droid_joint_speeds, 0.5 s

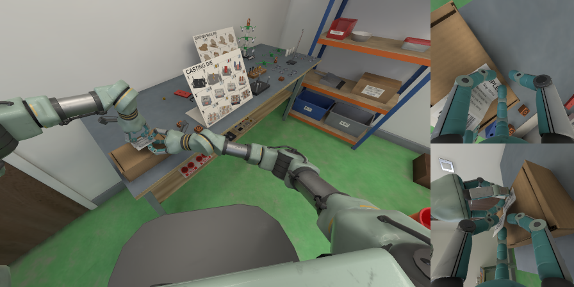R joints 55 15 -73 93 -140 26 19, 551 180 105, 38 89 -26, -36 -11 -93, 17, tips 0 -15 146, 16 9 147, -14 8 147. L joints 93 36 -103 88 -136 95 64, 616 259 89, 28 21 -94, 75 57 35, 26, tips 0 22 146, 18 -10 146, -18 -10 146. Torso joints 325. Base. Head -8 48. Camera 103 -10 558, 66 -9 -74, -14 -99 0

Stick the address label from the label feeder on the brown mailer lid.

[-0.17, 0.19, 0.02, 0.38, -0.28, 0.18, 0.09, 0.90, 0.000, 0.000, 0.000, -0.002, -0.001, 0.000, 0.000, 0.000, 0.000, 0.00, 0.00, 0.00, 0.00, 0.00, 0.00, 0.00, 0.74, 0.000, 0.000, 0.000, 0.002, 0.000, 0.000, -0.004, -0.001, -0.001, 0.001, 0.000, 0.000, 0.000, 0.00, 0.00]
